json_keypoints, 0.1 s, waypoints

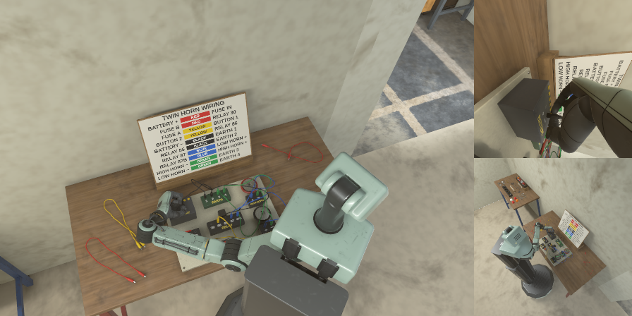R 143 548 94, 65 -47 -60, 62 78 6, 0, tips 20 43 129, 24 69 132, 9 54 76, -13 52 67. Base. Camera -411 11 1574, 49 26 -83, 51 -86 3
{"arm": {"points": [65.7, 604.2, 166.0, 137.1, 540.1, 93.2, 149.5, 555.8, 94.3], "thumb": [20.0, 43.3, 128.5], "index": [24.4, 69.2, 132.2], "middle": [8.5, 53.9, 75.9], "ring": [-13.3, 52.0, 67.0]}, "base": [0.0, 0.0, 0.000]}

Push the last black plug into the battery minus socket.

{"arm": {"points": [61.7, 607.1, 173.3, 129.3, 538.3, 100.2, 149.2, 563.3, 102.0], "thumb": [21.1, 34.7, 128.5], "index": [23.4, 78.9, 130.3], "middle": [8.5, 52.4, 83.5], "ring": [-13.3, 50.0, 72.6]}, "base": [-0.1, 0.0, 0.000]}
